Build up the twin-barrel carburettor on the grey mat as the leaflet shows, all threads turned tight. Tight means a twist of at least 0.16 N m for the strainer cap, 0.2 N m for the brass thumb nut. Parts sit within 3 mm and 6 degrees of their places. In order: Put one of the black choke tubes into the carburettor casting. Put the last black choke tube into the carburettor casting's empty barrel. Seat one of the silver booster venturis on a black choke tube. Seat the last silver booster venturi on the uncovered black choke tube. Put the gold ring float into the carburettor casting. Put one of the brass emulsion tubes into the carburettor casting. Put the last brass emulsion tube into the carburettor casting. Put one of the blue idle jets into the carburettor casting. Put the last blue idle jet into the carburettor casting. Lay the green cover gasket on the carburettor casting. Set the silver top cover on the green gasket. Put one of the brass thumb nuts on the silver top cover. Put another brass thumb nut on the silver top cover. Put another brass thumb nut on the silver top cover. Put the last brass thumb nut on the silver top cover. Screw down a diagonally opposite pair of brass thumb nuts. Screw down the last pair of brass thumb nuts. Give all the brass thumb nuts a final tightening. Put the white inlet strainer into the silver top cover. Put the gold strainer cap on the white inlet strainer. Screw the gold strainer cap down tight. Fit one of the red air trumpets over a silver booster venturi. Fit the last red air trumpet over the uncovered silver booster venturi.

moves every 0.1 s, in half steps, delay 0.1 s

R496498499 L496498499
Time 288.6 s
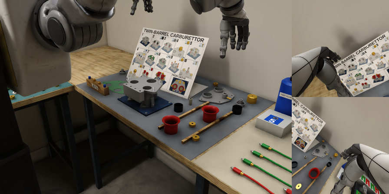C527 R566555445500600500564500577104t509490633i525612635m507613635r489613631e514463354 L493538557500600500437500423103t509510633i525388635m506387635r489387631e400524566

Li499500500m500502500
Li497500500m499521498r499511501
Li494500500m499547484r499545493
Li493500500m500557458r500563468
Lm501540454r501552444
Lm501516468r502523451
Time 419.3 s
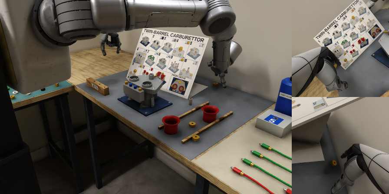C527 R589618532517597517498483599068t509494634i518609635m506547588r489543571e547525434 L453587553500600500418500443036t513485634i516413635m507453580r489457571e362488566

Rm500500495
hold
Rt501505501i500496501
R497496498500502500500t501508501i499492501
Rt502510500i500490500
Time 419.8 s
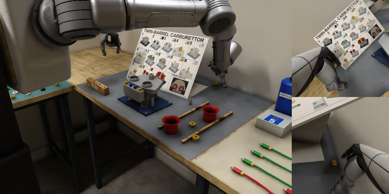C527 R589618532517597517498483599068t509494634i517609635m506547580r489543571e547525434 L453587553500600500418500443036t513485634i516413635m507453580r489457571e362488566

R495498496t502510500i500490500
Rt501509500i500491500
Rt502509500i500490500
Rt502510500i500490500
Rt502510500i500489500
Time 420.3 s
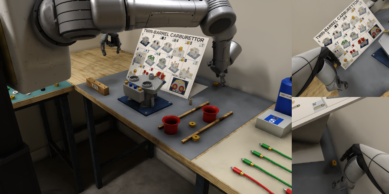C527 R589618532517597517498483599044t512509634i516592635m506547580r489543571e548525434 L453587553500600500418500443036t513485634i516413635m507453580r489457571e362488566

R495500506t502510500i500489500
R494504518t502509500i500489500
R494508528501498498500t501508500i500495500
R494508531t499498500i500497500
R494508528t500506499i501489498m500500498r500501499
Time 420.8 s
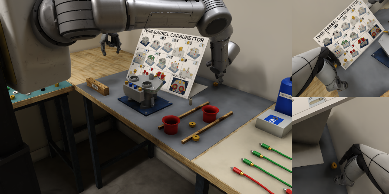C527 R589620536517597517497483598024t514523634i516578636m507547580r489543571e546526438 L453587553500600500418500443036t513485634i516413635m507453580r489457571e362488566

R492508529t500500499i500498500m500499500r500500501
R493512525t500501500m500500501r500500501
R494520518t500501501
R495526506
R496526502
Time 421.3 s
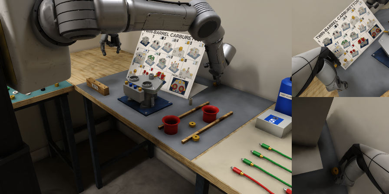C527 R588624543517597517497483598021t514524634i517576636m507547580r489543572e541531448 L452587553500600500418500443036t513485634i516413635m507453580r489457571e362488566

R498520496
R495508496
R496504495
hold
hold
R496506495t501504500i500496500
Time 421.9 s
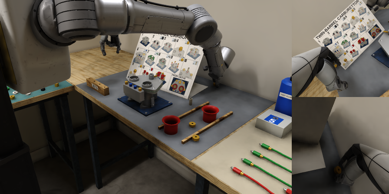C527 R588627544517597517497483598020t514526634i517576636m507547580r489543572e539536450 L452587552500600500418500443036t513485634i516413635m507453580r489457571e362488566

R496508492t501506500i500495500
Ri500494500
R495508496500502500500t501506500i500494500
Rt501506500i500497500
Ri499500500
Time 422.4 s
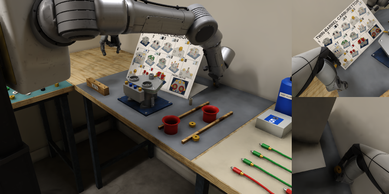C527 R588627543518597517498484599013t515529635i517569636m507547580r489543572e539535449 L452587552500600500418500443036t513485634i516413635m507453580r489457571e362488566

R497508498502500501500t501508499
Rt502509499
hold
R496508499t501509499
Rt501505499i501497499
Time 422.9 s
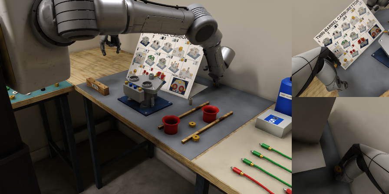C527 R588627543518597516498484599012t515530635i516570636m507547581r489543572e539535449 L452587552500600500418500443036t513485634i516413635m507453580r489457571e362488566

R496506499t501512497i501490498m500500498r500500499
R496492492t502519495i502485496m500500496r500500497
R496474479t503523493i503482494
R499458449t502520494m500500497r500500497
R495450418t501513496m500500497r500500497
